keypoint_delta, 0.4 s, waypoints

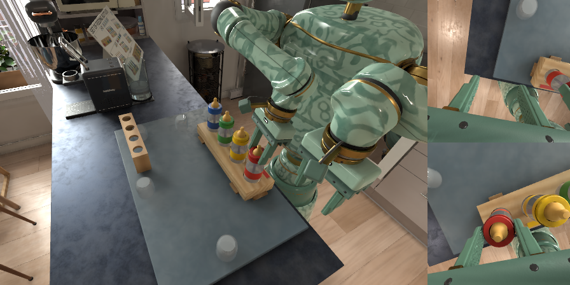R 133 420 403, -20 98 -7, -32 0 95, 48. L 206 356 237, 0 100 0, -46 0 89, 61. Base. Camera 572, 2 69 72, 100 -3 0

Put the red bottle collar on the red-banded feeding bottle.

R516511505467491504475490481 L500500500 B500500500
